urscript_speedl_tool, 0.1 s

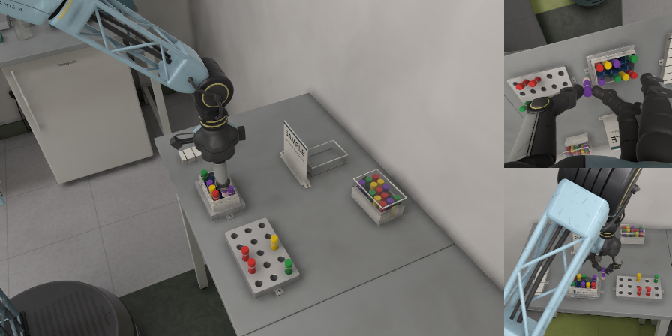R -112 755 775, 0 100 6, -13 -6 99, 13, tips 0 -20 175, 30 99 175, 0 16 178, -30 102 174. Base. Camera 910, -4 68 73, 100 5 0

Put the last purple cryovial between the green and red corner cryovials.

speedl(in_tool([0.034, 0.227, 0.012, 0.01, 0.03, -0.47]), a=5)
rq_move(255)
set_thumb([0.000, 0.000, 0.000])
set_index([0.000, 0.000, 0.000])
set_middle([0.000, 0.000, 0.000])
set_ring([0.000, 0.000, 0.000])
set_base([0.000, 0.000, 0.00])
